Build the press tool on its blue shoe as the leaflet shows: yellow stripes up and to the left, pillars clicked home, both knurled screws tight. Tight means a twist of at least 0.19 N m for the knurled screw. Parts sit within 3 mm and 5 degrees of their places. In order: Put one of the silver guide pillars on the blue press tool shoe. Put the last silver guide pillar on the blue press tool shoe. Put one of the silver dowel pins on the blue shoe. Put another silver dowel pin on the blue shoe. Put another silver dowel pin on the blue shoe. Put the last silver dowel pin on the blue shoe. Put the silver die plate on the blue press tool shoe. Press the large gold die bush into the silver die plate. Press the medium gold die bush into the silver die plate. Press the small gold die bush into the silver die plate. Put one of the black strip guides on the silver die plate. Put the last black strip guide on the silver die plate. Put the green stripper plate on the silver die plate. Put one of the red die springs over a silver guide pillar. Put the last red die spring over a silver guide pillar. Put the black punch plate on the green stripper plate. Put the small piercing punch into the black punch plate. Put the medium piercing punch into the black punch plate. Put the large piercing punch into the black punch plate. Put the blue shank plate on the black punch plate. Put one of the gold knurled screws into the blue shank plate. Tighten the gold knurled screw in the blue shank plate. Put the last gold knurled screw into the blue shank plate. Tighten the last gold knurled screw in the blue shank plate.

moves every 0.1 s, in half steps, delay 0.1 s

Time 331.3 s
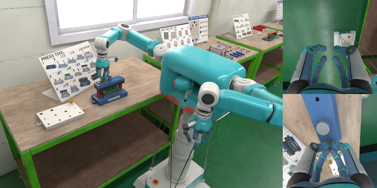C531 R453655549501600498460499408005t500491623i510500623m500509623r491500623e477603619 L569644411499600499401499511026t500520623i519500623m500481623r481500623e639598397

R500510500501622497500r497500501e503492501
R498510501501622497500i501500501
R499510503501622497500
R501510502502622499500t500498501
R501510502502622499500m500503501
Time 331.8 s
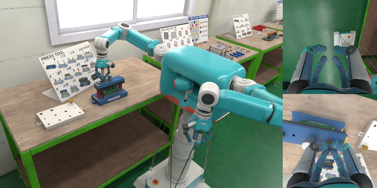C531 R453655549501600498400502507005t500491623i509500623m500509623r490500623e477601619 L569644411499600499401499511026t500520623i519500623m500481623r481500623e639598397

R501510502501622497500t500497501
R501510502501622497500
R501510502501624497500i502500501
R501510502501622497500
R501510504501614497500t500501500
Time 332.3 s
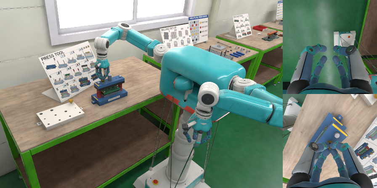C531 R453655549501600498463502593008t500488624i509500623m500510623r490500623e477601619 L569644411499600499401499511026t500520623i519500623m500481623r481500623e639598397

R501510504501572497500r498500502
R501510502501528497500
hold
Rm500503502
R501508502i503500501
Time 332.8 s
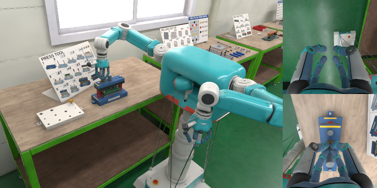C531 R453655549501600498505502600007t500490624i510500623m500510623r490500623e477601619 L569644411499600499401499511026t500520623i519500623m500481623r481500623e639598397

R501498502
R501488502500494500500
R503488501500456500500i501500500
R503492501500414500500i499500499m500499499r501500499e500496500
R503496501498394501500m500498499e502492499
R501496502498390501500
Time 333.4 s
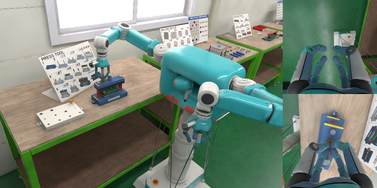C531 R453654549502600499462502592008t500490624i511500623m500512624r489500624e477600619 L569644411499600499401499511026t500520623i519500623m500481623r481500623e639598397

R501498502498390501500i499500500
R500498500499388503500
R500498500499388503500
R503498501500390500500
R503498501500390500500
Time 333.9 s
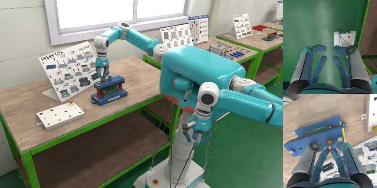C531 R453653549501600498401502514007t500490624i510500623m500510624r490500623e477601619 L569644411499600499401499511026t500520623i519500623m500481623r481500623e639598397

R501498502498388501500
R501498502498388501500
R500498500498390501500
R502498499500390500500
R503498501501388502500
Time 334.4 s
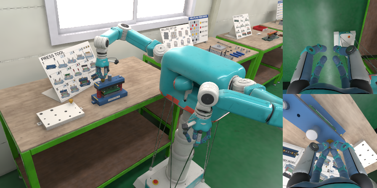C531 R453654549502600498438500422007t500490624i510500623m500510624r490500623e477602619 L569644411499600499401499511026t500520623i519500623m500481623r481500623e639598397

R501496502499388503500
R501496502498388501500e503494503
R501498502498388501500
R500498500498388501500
R502498499500390500500
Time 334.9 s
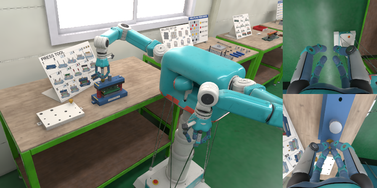C531 R453653549502600498537498407007t500490624i510500623m500510624r490500623e477602619 L569644411499600499401499511026t500520623i519500623m500481623r481500623e639598397

R502498499501388502500
R501498502499388503500
R501498502498390501500
R501496502498390501500
R503498501498388501500
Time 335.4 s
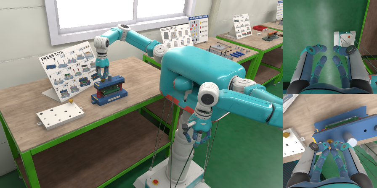C531 R453654549502600498597498475007t500490624i510500623m500510624r490500623e476603619 L569644411499600499401499511026t500520623i519500623m500481623r481500623e639598397

R503498501499390503500
R502496499499390503500
R500498500500390500500e500496500
R500500500500398500500
R501508502498436501500
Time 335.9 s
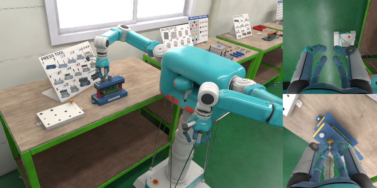C531 R453654549502600499563500577007t500490624i510500623m500510624r490500623e476603618 L569644411499600499401499511026t500520623i519500623m500481623r481500623e639598397

R503518501500484500500
R501514502500546500500
R501510502502594499500
R500510500501616497500t500501499
R500510500501622497500
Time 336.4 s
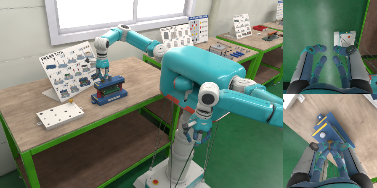C531 R453655549501600498575500567007t500489624i510500623m500510623r490500623e476604619 L569644411499600499401499511026t500520623i519500623m500481623r481500623e639598397

R500510500502622499500
R500510500502624499500t500502499
R501510502501622497500i500500501
R501510502501622497500
R501510502501622497500r500500501
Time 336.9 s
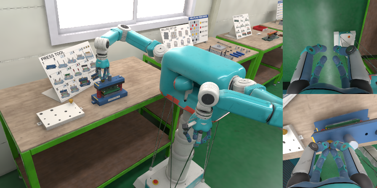C531 R453655549502600498587498452007t500489623i510500623m500509623r490500623e476604619 L569644411499600499401499511026t500520623i519500623m500481623r481500623e639598397

R501510502501622497500t500503499i501500501e503492501
R501510502501622497500
R501510502501622497500m500501501
R501510502501622497500
R501510502501622497500
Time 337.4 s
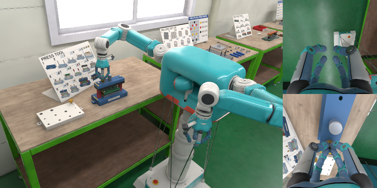C531 R453655549501600498506498400007t500489624i510500623m500509623r490500623e477602619 L569644411499600499401499511026t500520623i519500623m500481623r481500623e639598397

R501510502501622497500
R501510502501622497500t500504498m500502501
R501510502501624497500
R501510502501622497500
R501510502501620497500
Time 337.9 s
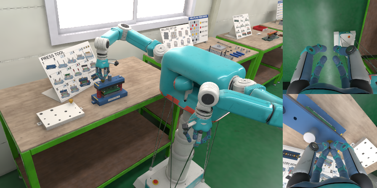C531 R453655549501600498407500462007t500489624i510500623m500509623r490500623e477602619 L569644411499600499401499511026t500520623i519500623m500481623r481500623e639598397

R501510502501622497500
R500510500501622497500e499496498
R500510500501622497500t500505498e499494498
R501510502501622497500i502500501
R501510502499622498500m500503501
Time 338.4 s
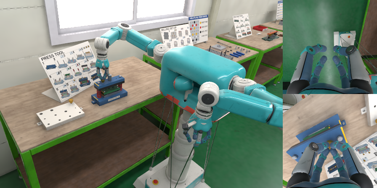C531 R453655549501600499425502566007t500489624i510500623m500509623r490500623e477601619 L569644411499600499401499511026t500520623i519500623m500481623r481500623e639598397

R501510502499622498500t500505497
R501510502501614497500
R500510500501572497500
Rr499500501
Rt500505497
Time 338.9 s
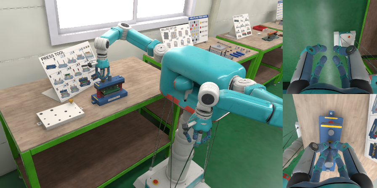C531 R453655549501600498501502600007t500490623i510500623m500510623r491500623e477601619 L569644411499600499401499511026t500520623i519500623m500481623r481500623e639598397

Rt500499500r498500501
R501508502t500498501
R501498502
R501488502500494500500t500499501
R501486502500454500500i502500501
R503492501498408501500i500500499m500499500r500500499
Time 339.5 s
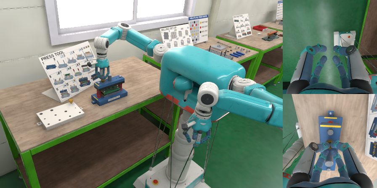C531 R453654549501600499489502599008t500490623i511500624m500512624r489500624e477601619 L569644411499600499401499511026t500520623i519500623m500481623r481500623e639598397

R502498499498384501500i499500499m500498499
R500498500500382500500
R500496500500382500500
R501496502498380501500e503496501
R501498502498380501500
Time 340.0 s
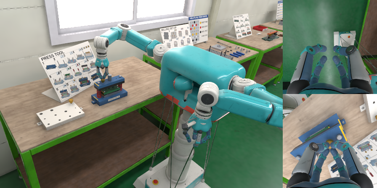C531 R453654549502600499406502534006t500490623i510500623m500510623r490500623e477601619 L569644411499600499401499511026t500520623i519500623m500481623r481500623e639598397

R503498501499382503500
R503498501498382501500
R501498502498380501500
R500498500498380501500
R502498499499380503500
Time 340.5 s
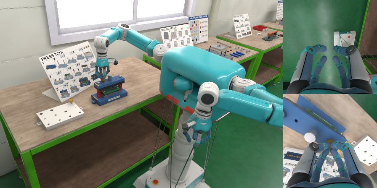C531 R453654549502600498421500439006t500490623i510500623m500510623r490500623e477602619 L569644411499600499401499511026t500520623i519500623m500481623r481500623e639598397

R502498499501380502500
R501496502500382500500
R501498502498382501500e499498498
R501498502498382501500
R501496502499378503500
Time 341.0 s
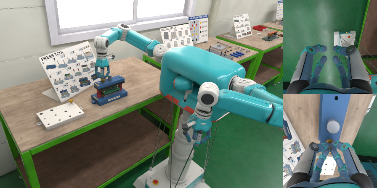C531 R453654549502600498531498405006t500490623i510500623m500510623r490500623e477603619 L569644411499600499401499511026t500520623i519500623m500481623r481500623e639598397

R500498500499378503500
R502498499498380501500
R503498501500380500500
R501498502501380502500
R501498502499382503500e502494499
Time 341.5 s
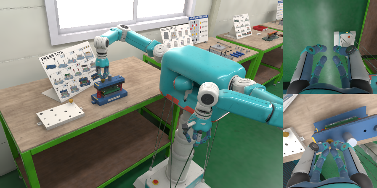C531 R453654549502600499599498487006t500490623i510500623m500510623r490500623e476604619 L569644411499600499401499511026t500520623i519500623m500481623r481500623e639598397

R502498499498380501500
R502496499498382501500
R501498502498382501500
R501500502498388501500
R501510502500428500500
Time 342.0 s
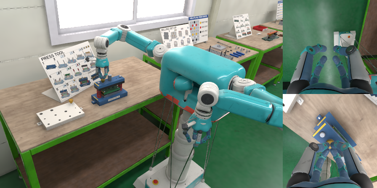C531 R453654549502600498557500583006t500490623i510500623m500510623r490500623e476604619 L569644411499600499401499511026t500520623i519500623m500481623r481500623e639598397

R501518502500484500500
R502512499500546500500
R503510501502594499500
R503510501501616497500
R503510501501622497500t500499501i500500501
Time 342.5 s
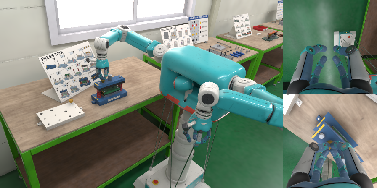C531 R453655549501600498588500548006t500491623i510500623m500510623r490500623e476605619 L569644411499600499401499511026t500520623i519500623m500481623r481500623e639598397

R502510499501622497500m500500501r500500501
R502510499501622497500
R502510499501620497500t500498501e500496500
R502510499501620497500e503490501
R500510500501622497500e500498500
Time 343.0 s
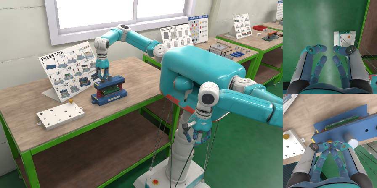C531 R453655549501600498582498443005t500491623i510500623m500509623r490500623e476603619 L569644411499600499401499511026t500520623i519500623m500481623r481500623e639598397

R500510500501624497500e501500502
R500510500499622498500
R500510500499622498500t500498501
R501510502501622497500
R501510502501622497500m500502501
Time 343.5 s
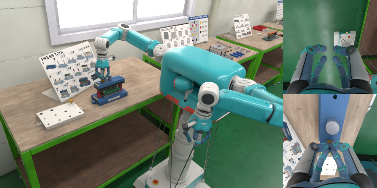C531 R453655549501600498483498401005t500491623i510500623m500509623r490500623e477603619 L569644411499600499401499511026t500520623i519500623m500481623r481500623e639598397

R500510500501622497500
R501510502501622497500t500497501
R501510502501622497500
R501510502501622497500
R501510502501622497500
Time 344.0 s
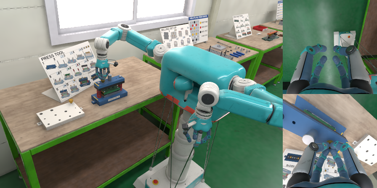C531 R453655549501600498404501472006t500490623i509500623m500509623r490500623e477603619 L569644411499600499401499511026t500520623i519500623m500481623r481500623e639598397

R501510502501624497500m500503501
R501510502501622497500t500498501i501500501
R501510502501622497500e502492499
R501510502501622497500
R501510502502624499500m500503501r499500501
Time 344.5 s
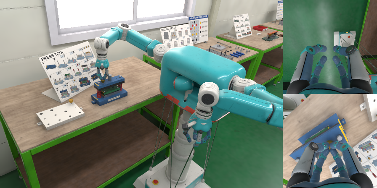C531 R453655549502600498433502574006t500490623i509500623m500509623r490500623e477601619 L569644411499600499401499511026t500520623i519500623m500481623r481500623e639598397

R501510502502622499500i502500501
R501508502501614497500t500499501m500503501
R501508502501574497500r498500501
hold
Rr498500500
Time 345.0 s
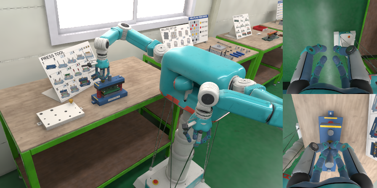C531 R453655549501600498503502600007t500490623i509500623m500510623r491500623e477601619 L569644411499600499401499511026t500520623i519500623m500481623r481500623e639598397

hold
Ri503500501
R501498502r500500501
R501488502500494500500r501500500
R500486500500452500500i501500500m500500501
R503490501498406501500t500501500i499500500m500498500
R503496501498386501500t500501499i498500499
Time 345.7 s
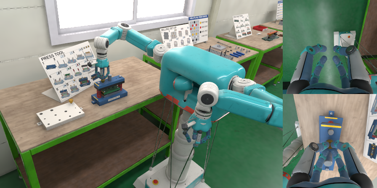C531 R453654549502600499478502598010t500489624i512500624m500512624r490500623e477601619 L569644411499600499401499511026t500520623i519500623m500481623r481500623e639598397

R501498502498382501500m500498499
R500498500500380500500
R502498499501380502500
R503498501499382503500
R501498502498382501500e503494503
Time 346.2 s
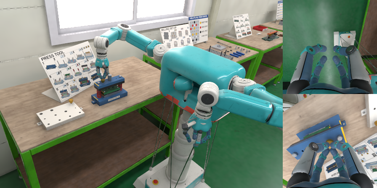C531 R453654549502600499406502534006t500490623i510500623m500510623r490500623e477602618 L569644411499600499401499511026t500520623i519500623m500481623r481500623e639598397

R501498502498382501500
R500496500498380501500
R501498502500380500500
R501498502500380500500
R502498499498380501500
